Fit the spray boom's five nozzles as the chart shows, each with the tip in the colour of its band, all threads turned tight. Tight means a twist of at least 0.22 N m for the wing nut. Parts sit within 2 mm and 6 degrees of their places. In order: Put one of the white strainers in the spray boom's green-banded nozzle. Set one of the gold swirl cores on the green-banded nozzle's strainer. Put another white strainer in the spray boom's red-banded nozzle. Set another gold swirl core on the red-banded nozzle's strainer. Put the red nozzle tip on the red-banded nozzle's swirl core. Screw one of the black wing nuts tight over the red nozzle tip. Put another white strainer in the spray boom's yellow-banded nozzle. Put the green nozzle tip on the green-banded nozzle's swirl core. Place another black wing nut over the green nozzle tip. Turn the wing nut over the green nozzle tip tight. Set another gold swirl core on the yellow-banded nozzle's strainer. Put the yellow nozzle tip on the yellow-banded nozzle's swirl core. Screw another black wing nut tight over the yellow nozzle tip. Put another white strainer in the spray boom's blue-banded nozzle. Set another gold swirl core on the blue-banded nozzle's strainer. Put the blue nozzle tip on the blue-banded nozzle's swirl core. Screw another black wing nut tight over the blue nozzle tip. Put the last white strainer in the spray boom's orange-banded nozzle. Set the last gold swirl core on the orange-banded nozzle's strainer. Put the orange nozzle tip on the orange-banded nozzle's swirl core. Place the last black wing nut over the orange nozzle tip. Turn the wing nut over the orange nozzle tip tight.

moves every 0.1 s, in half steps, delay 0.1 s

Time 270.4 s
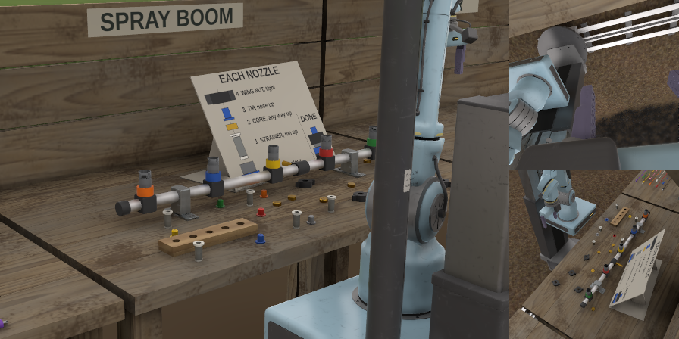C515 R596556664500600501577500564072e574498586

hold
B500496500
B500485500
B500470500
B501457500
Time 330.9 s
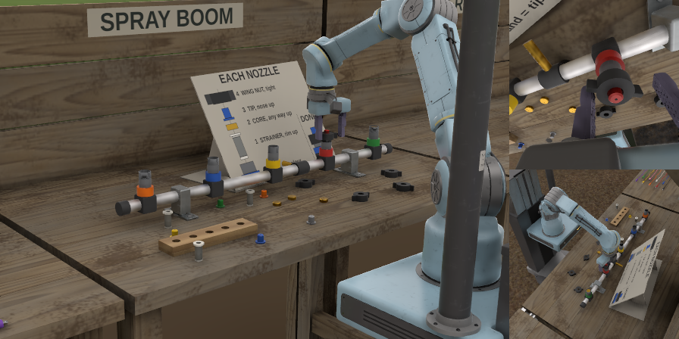C515 R540604725500600500587500550058e589525668

R507500541
R523500536
R535500527
R542502515e528502506
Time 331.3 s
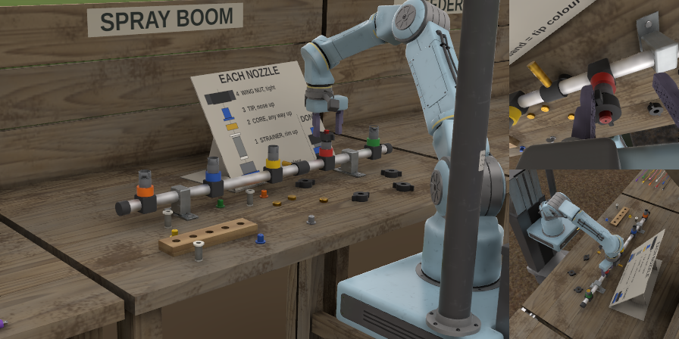C515 R541604734500600500587500550058e588530672

R542502502
R539500486
R531500473
R523500466
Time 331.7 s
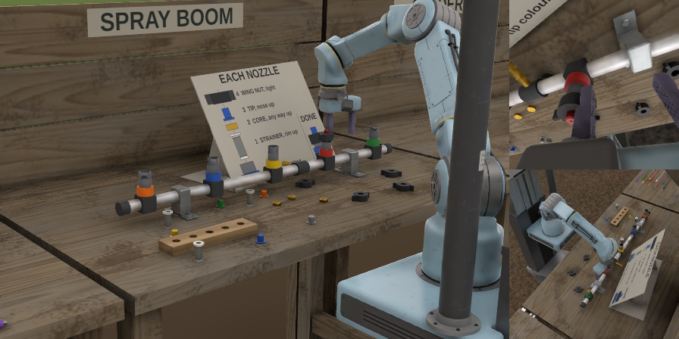C515 R550605734500600500587501550058e594529671

R516500461
R502498458
R484500461
R471500469
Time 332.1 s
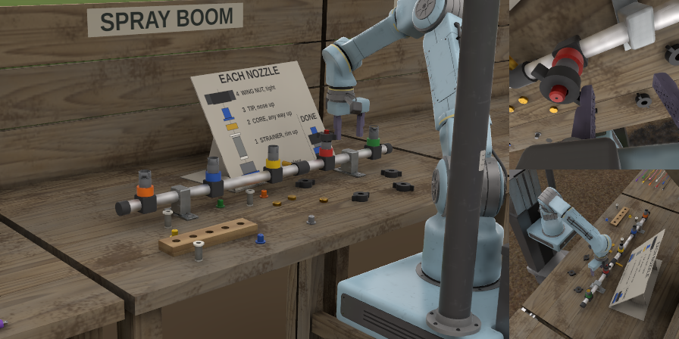C515 R553605726500600500587500550058e597523666

R463500479
R458500492
R458500506
R465502522
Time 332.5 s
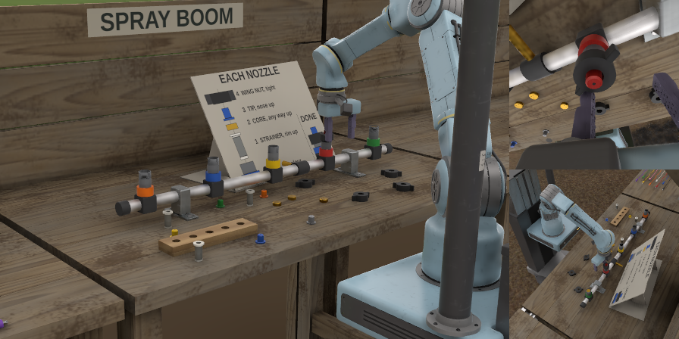C515 R545605722500600500587500550058e593522664

R474502533
R480502538
R489502538e491528526
R499500534
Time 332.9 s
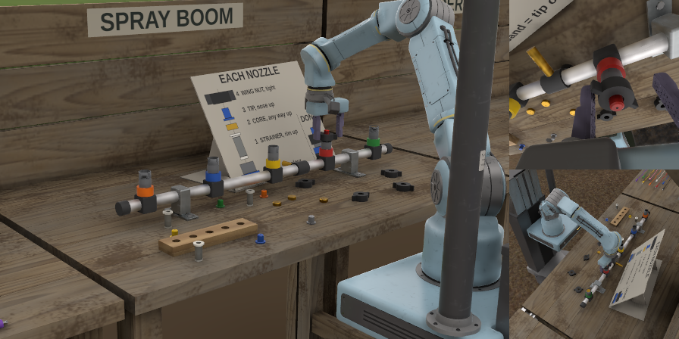C515 R539605727500600500587500550058e588527669

R510500527
R512500519
R517500519503500499500
hold
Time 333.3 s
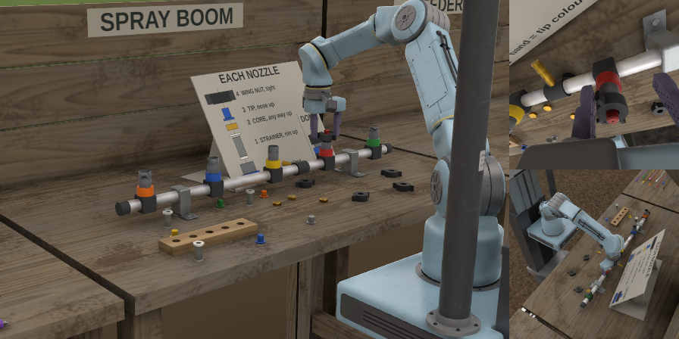C515 R539605732499600499587501550058e587530672

hold
R508500507
R501498498
R501482496
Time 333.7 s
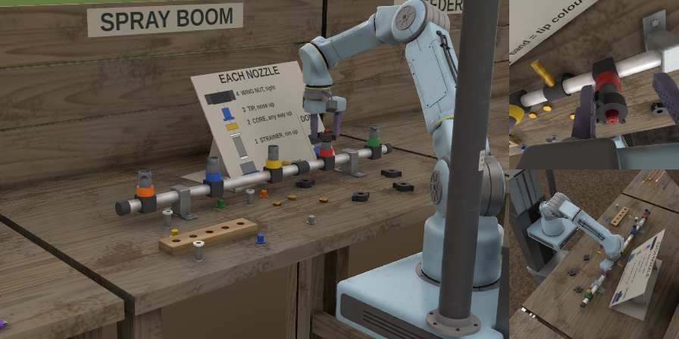C515 R539605732499600499587501550058e587530672

R501464496
R495450490
R485448478500500500470
R464460451
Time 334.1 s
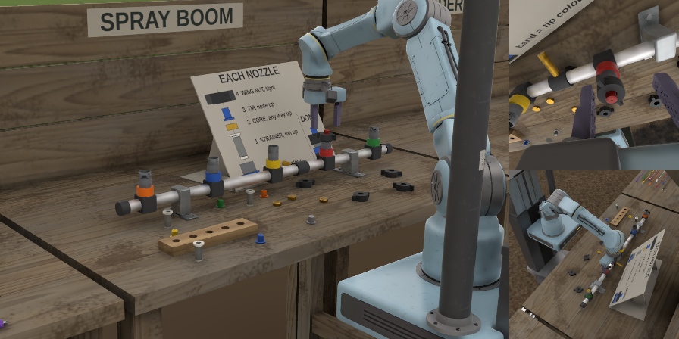C515 R538599731500600500587500550058e587527669

R447474428e485468465
R436488416e481472464
R437498414e476476466
R436508412e473480469
